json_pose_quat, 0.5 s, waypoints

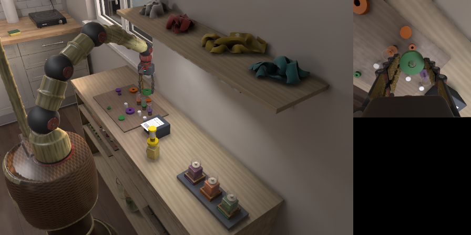R 702 246 141, 0 1 -100, 63 -78 0, 55. Base. Camera -130 -1107 1112, 50 63 -60, 79 -61 2
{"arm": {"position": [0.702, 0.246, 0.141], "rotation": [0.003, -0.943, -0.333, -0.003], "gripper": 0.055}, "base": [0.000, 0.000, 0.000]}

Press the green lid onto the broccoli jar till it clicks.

{"arm": {"position": [0.669, 0.047, 0.156], "rotation": [0.002, -0.967, -0.253, -0.002], "gripper": 0.040}}
